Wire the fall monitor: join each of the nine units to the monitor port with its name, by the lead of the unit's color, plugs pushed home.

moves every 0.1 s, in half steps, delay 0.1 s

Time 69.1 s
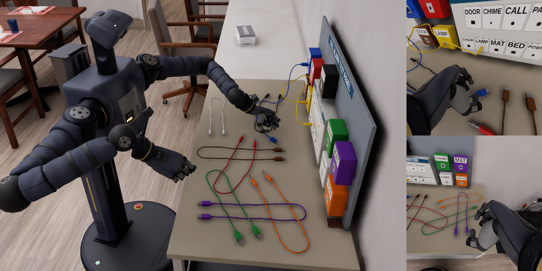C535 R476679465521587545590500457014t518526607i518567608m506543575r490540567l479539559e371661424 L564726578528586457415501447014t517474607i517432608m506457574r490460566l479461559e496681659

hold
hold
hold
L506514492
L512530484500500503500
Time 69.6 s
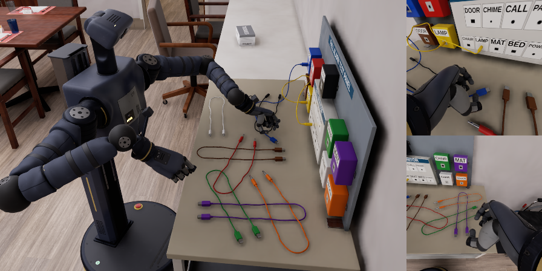C535 R476679464521587545590500457014t518526607i518567608m506543575r490540567l479539559e371661424 L564726577528586457415501447014t517474607i517432608m506457574r490460566l479461559e496682659

L511536486e510508483
R500500500 L505532494502500501500
L501524498
L498518499
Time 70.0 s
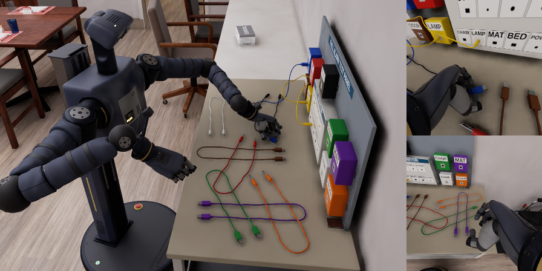C535 R476679464521587545590500457014t518526607i518567608m506543575r490540567l479539559e371661424 L566734575526587457415500447014t517474607i517432608m506457574r490460566l479461559e498684656

L500510500
hold
L500502500
Lt501496500i501504500
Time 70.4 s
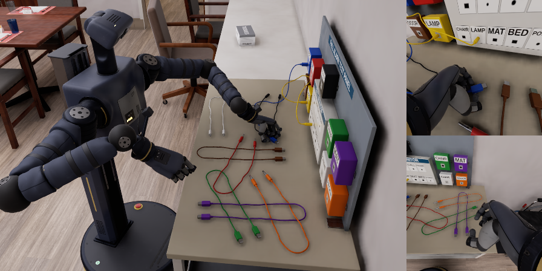C535 R476679464521587545590500457014t518526607i518567608m506543575r490540567l479539559e371661424 L566736575526586457415500447014t517474607i517432608m506457574r490460566l479461559e498685655

Lt501495499i501505500
Li500505500
Lt500498500i500505500
Lt500499500i500505500
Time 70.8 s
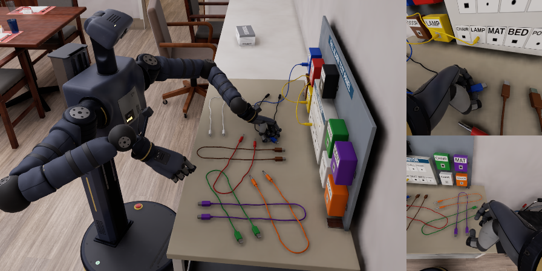C535 R476679464521587545590500457014t518526607i518567608m506543575r490540567l479539559e371661424 L566736575526586457415500447007t518469606i518437608m506457574r490460566l479461559e498685655

Lt500498500i501505500
Lt500495498i501506497m500500499
Lt502480490i504519488m500500497r500500497l500500498
Lt505470479i507528477
